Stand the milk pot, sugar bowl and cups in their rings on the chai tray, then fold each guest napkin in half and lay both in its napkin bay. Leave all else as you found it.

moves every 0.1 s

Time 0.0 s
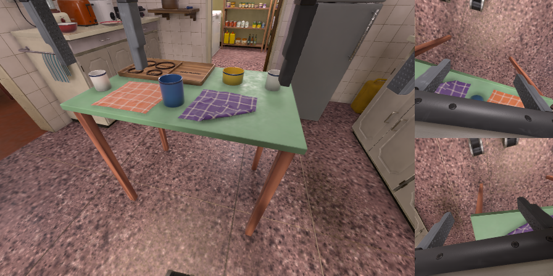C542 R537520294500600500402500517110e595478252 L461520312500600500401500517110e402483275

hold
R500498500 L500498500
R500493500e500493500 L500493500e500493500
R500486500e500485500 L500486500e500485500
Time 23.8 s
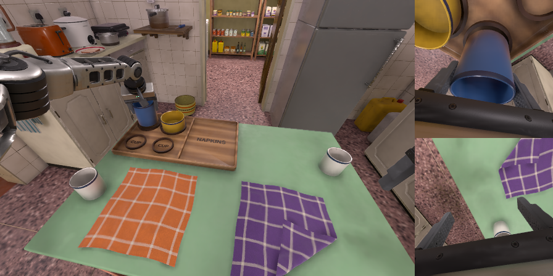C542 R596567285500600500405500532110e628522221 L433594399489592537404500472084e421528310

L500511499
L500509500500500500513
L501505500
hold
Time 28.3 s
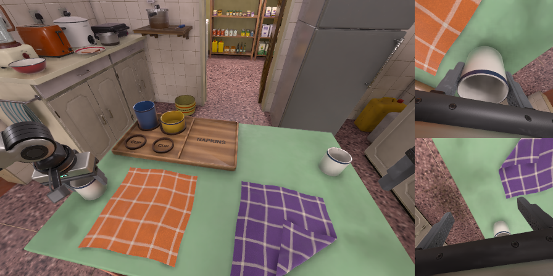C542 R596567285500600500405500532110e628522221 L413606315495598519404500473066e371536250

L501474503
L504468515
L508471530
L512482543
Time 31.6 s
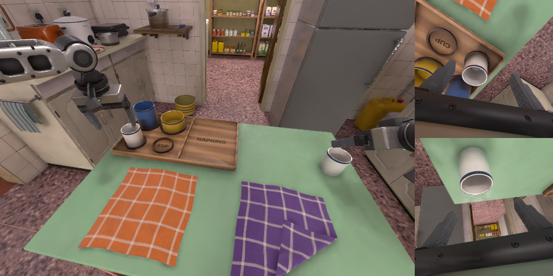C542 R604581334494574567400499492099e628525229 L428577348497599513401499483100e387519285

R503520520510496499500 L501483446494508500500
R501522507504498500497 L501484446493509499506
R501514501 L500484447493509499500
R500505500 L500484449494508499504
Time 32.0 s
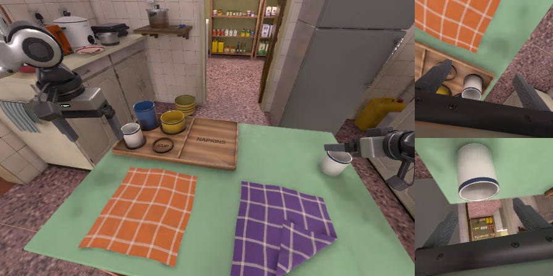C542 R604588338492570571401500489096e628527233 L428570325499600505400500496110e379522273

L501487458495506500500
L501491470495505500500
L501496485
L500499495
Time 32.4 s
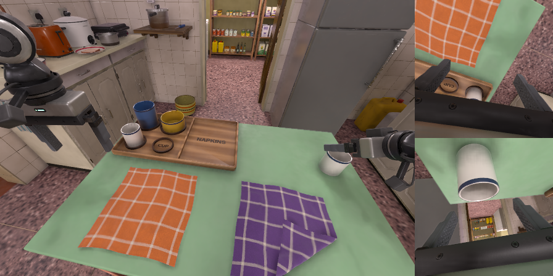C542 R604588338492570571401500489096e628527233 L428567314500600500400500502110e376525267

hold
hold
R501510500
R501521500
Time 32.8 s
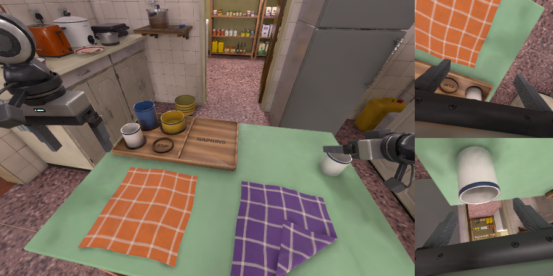C542 R604591338492570571401500489096e628528233 L428567314500600500400500502110e376525267

R501527500
R501527500
R501525500
R500521500
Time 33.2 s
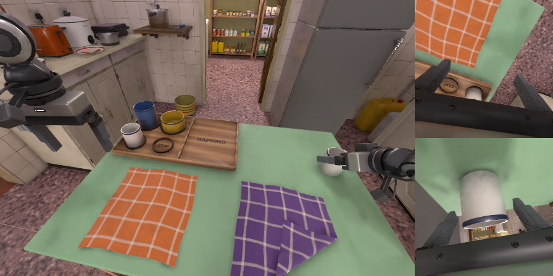C542 R605603338492570571401500489096e627531237 L428567314500600499400500502110e376525267

R500512500
R500504500
hold
R500500500500501500460
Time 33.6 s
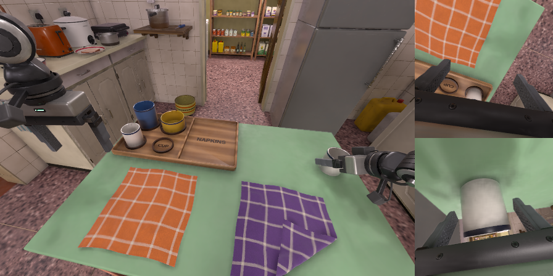C542 R605605338492570571401500490096e627532238 L428567314500600499400500502110e376525267

R500500500500501500460
R500500499500500500460
R500500499500500500490
R500498500500500500490
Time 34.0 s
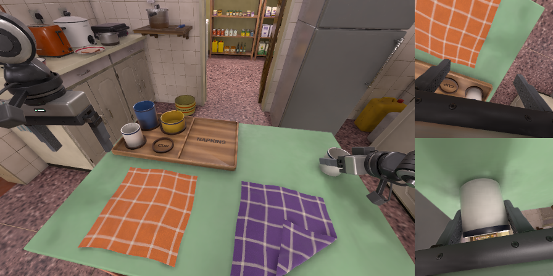C542 R605605338493570571400500490066e627532237 L428567314500600499400500502110e376525267

R500487500500500500490
R498475501
R485468503500498500500
R469470506500495500500
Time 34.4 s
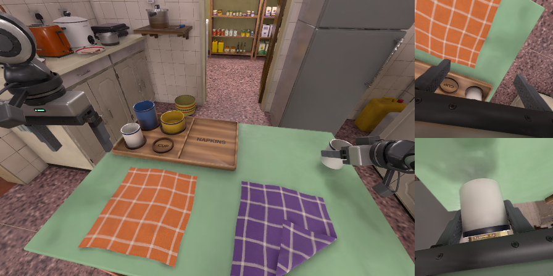C542 R600594338491570571401500488066e627530236 L428567314500600499400500502110e376525267

R455481509500494500500e495492519
R448493510501493500500e492493527
R445499510501493500500
R445500509500493500500
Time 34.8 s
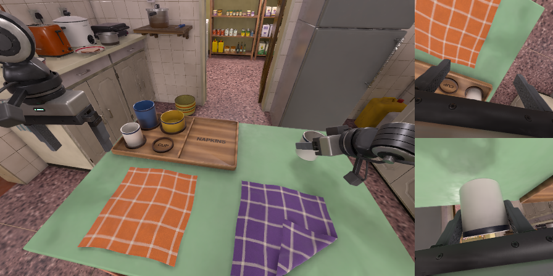C542 R578590343484570570402500478066e624526246 L428566314500600499400500502110e376525267

R445499509500492500500
R446499510500492500500
R445500510500493501500
R445500510500493500500
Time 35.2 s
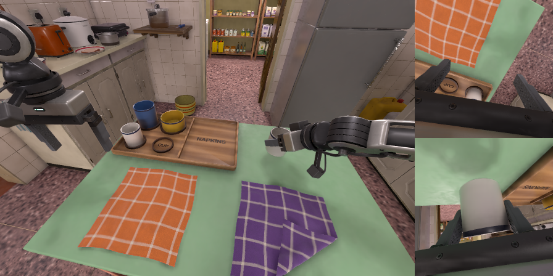C542 R554590347476570568406500467066e617527261 L428566314500600500400500502110e376525267

R445499509500492500500e473499535 L500500500
R446499509500492500500e471497533
R446499510500493500500 Le500496499
R446499510500493500500
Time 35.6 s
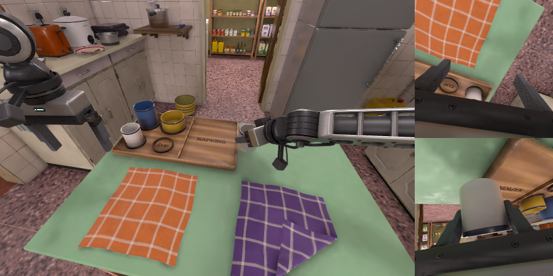C542 R530591352469570564410500457066e604527276 L428567314500600500400500502110e376525267

R446500509500493501500
R446500509500492501500
R445499509501492500500
R445499509501493500500
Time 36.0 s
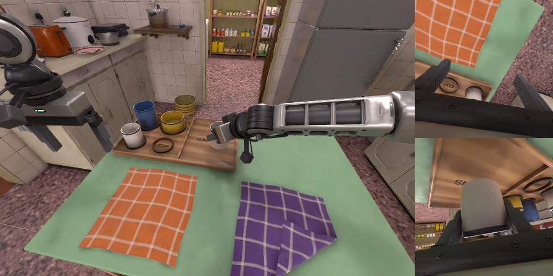C542 R506591356462570561415500447066e588528287 L428567314500600499400500502110e376524267

R446499509500493500500
R446499509500492500500
R446499509500493500500
R446499509500493500500
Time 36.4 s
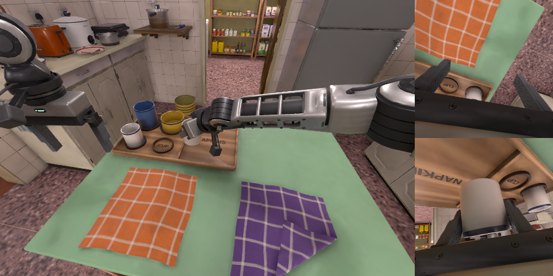C542 R482591360456570556422500438066e568530294 L428567314500600500400500502110e376524267

R446499509501493500500
R447500509501493500500
R450504509500493500500
R457509508500494500500
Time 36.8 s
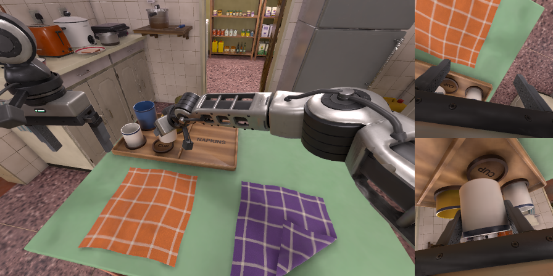C542 R459592364450570551429500430066e546535295 L428567314500600499400500502110e376524267

R474516505
R491519502501499500500
R501513501
R502505500
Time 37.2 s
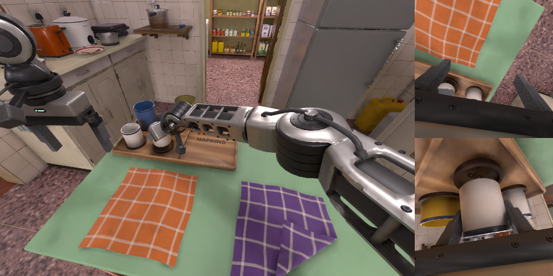C542 R454598365449569550430500428066e537541293 L428567314500600499400500502110e376524267

R501501500
hold
R500501500 L500500500500501500497
R500506499 L499502500499504501500
R499511498 L499504501498508502493
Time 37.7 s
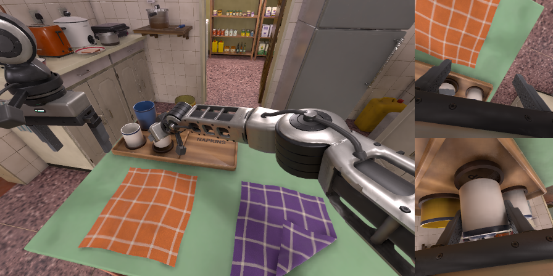C542 R455599364449570550430500428066e537542293 L428567314499600499400499505107e376524267

R499512499 L498505501497512503500
R500511500500500500513 L497506501496515504494
L496507501496516504500
R500500500 L497508501496517504494
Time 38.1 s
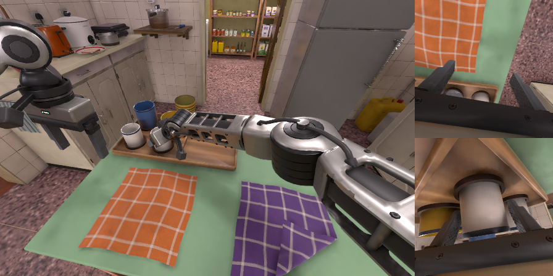C542 R454603364449570550430500428079e536545292 L427570315493600494403495526096e377523270

R501487501 L497508501496517505500
R501474500499500501500 L497507502496517505494
R501461498497502501500 L496507502496516504500
R501456495495505501497 L496507501496516504495
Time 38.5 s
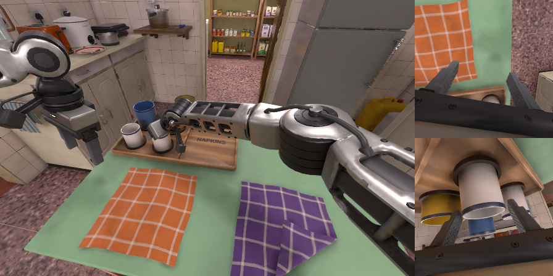C542 R454593364449570550429498429079e538538293 L425573315485598491414491550084e379522273

R503468492491508502500 L496508501496517504500
R505484490488511504496 L497507502496517504494
R505495489487513504500 L497507502496517505500
R505500488487513503500 L497507502496517505494
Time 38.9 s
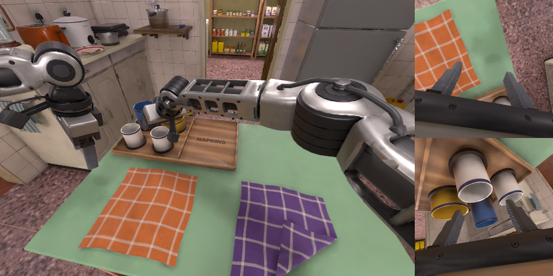C542 R456584360453576546420485443074e541531294 L424576316476596490430490571073e381522277

R504502487487512503500 L497507502496516504500
R504502488486512504496 L496507502496516504495e505495506
R504502488486513504500 L496507502496517505500e504497506
R504502487487513503500 L497507503496517504494e504499506
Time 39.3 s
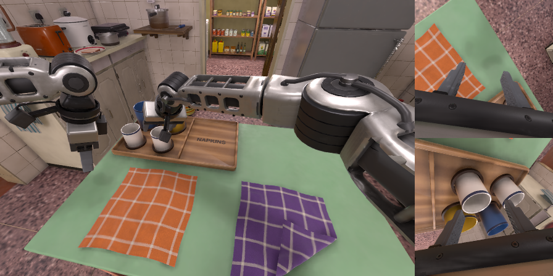C542 R458585354457582538412470464070e542530294 L422579317467594491451491587062e383521279

R505501487487513503500 L497508503496517504500
R505501488487513503495 L497507503496516504494
R505501488487512503500 L497507502496516504500
R503501487486512504500 L497507503496517505495
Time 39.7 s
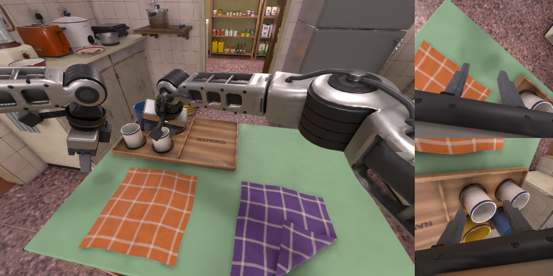C542 R460585349459586530409461488065e543529294 L421583318459591495475494597050e384521282

R503501487486513504500 L497507503496517505500
R504502487487513503496 L497506503496515504497
R504501488487512503500 L498505502497512503500
R504501488487512504500 L499504501498509502500
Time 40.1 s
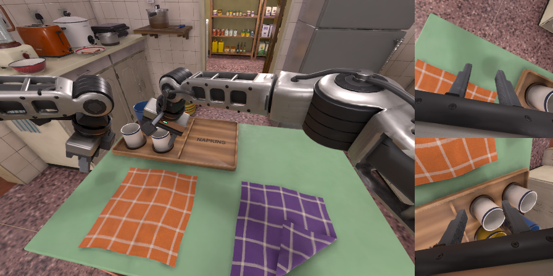C542 R462586343459589520411456514061e545529295 L420585319453588500497499600042e385522283

R504501487487513504500 L499502501499505501500
R504501487486513503496
R503500487486513503500
R503501487487512503497
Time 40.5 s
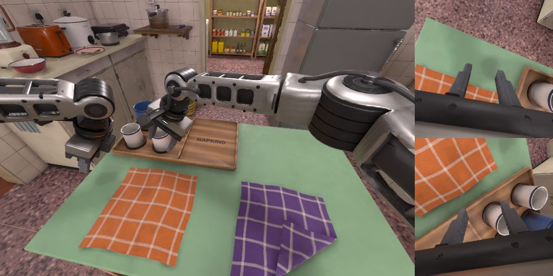C542 R463586338457590509419457540057e548530295 L420586320452588501502500600042e385522283

R503501487487512504500
R504500488487513504500
R504500488487513503500
R503500488487512503496e509500500 Le500501500
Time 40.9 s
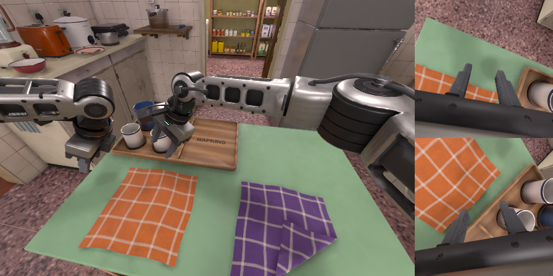C542 R465586332453588501431463563054e553531295 L420586320452588501502500600042e385522283

R503500488486512504500
R503500487486513504500
R503500487487513503500
R502500488487512503496
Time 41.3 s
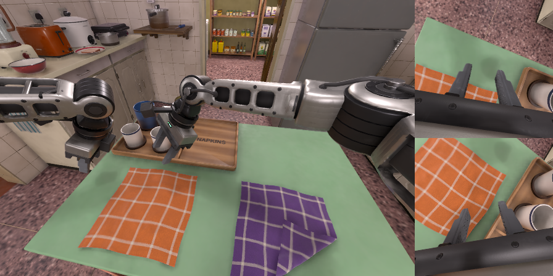C542 R466586326448585492447475581050e557532295 L420586320452588501502500600042e385522283

R503500488487512504500
R503500488487513504500
R503499488487513503500
R503499489487512503496
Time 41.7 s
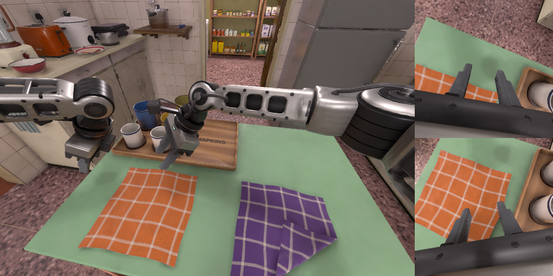C542 R467586321441580487465490593046e563534295 L420586320452588501502500600042e385522283

R502500491489509503500
R501500494493507502500
R500500497496504501500
hold
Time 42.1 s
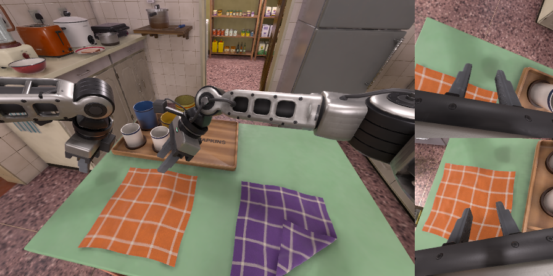C542 R468586318437576484476500597042e566536294 L420586320452588501502500600042e385522283

hold
hold
B500500499
B499500489
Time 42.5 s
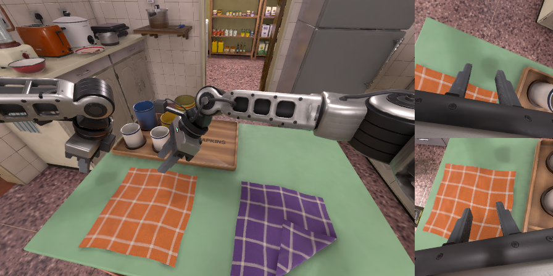C542 R468586318437576484476501597042e566536295 L420586320452588501502500600042e385522283

B496500472
R502499500 L501500500 B494500457
B494500453
L501500500 B496500461
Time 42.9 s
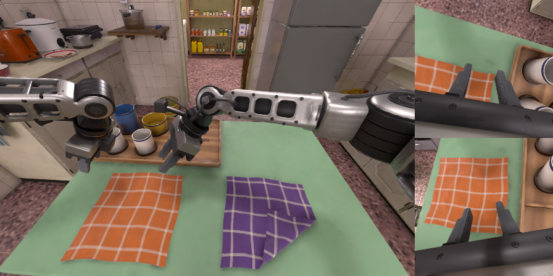C542 R468585319437576484476500597042e565536296 L420586320452588501502500600042e384522282

B498500478
L499500500
R498501500
L499500500
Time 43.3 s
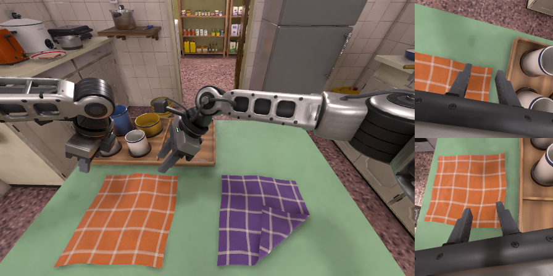C542 R468586318437576484476500597042e567536294 L420586320452588501502500600042e385522284

R500500500
hold
hold
R500511500500503500500 L500511500500500501500
R499524500500505500500 L500524500500500502500
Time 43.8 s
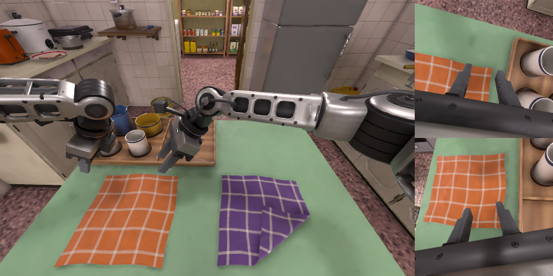C542 R468587319437576485477500597042e567537294 L420588320452588501502500600042e386523284

R499537499500508500500 L500536500500500503500
R499543500501509500500 L500543500500501503500
R499541500500507500500 L500541500500501502500
R499533500500504500500 L500534500500500501500
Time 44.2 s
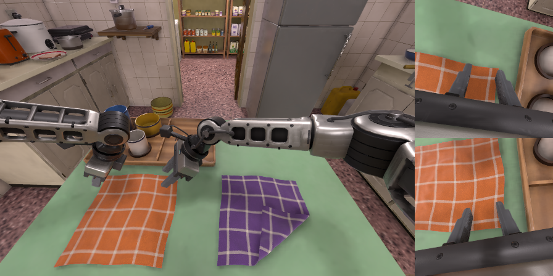C542 R468604318436576492488500599042e566544293 L420604320448585501502500600042e389528289

R500524500 L500525500e507506508
R501517500 L500516500
R500509500 L501508500
hold
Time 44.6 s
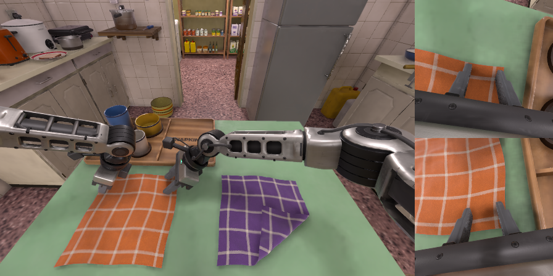C542 R467612319435576494490500599042e565549293 L419612320447585501502500600042e391530292

hold
hold
R500503500500500499490 L500502500500500499490
R500503500500499499500 L500502500500499499500
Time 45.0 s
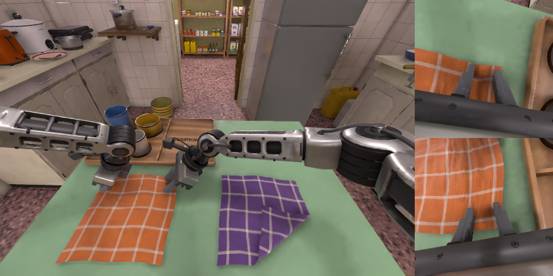C542 R467611319436576494490500599032e565549293 L420612320447585501502500600032e392530292

R500503500500499499490 L500502500500499499490
hold
R501503500500499500490 L499502500500499500490
R501503500500499500490 L499502500500499500490
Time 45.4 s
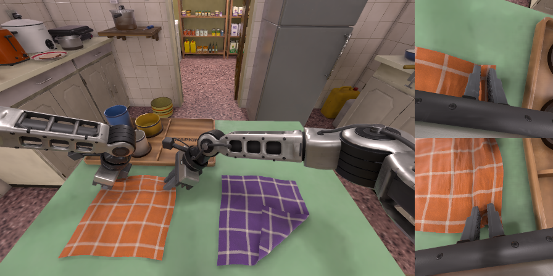C542 R467611318435576493488500599014e565549293 L420612320447585501500500600013e392530292

R501503501499499499493 L499502500499499500493
R501503501500499499493 L499502500500499499493
R501503501500499499500 L499502500500499500495
L499502500499499500500
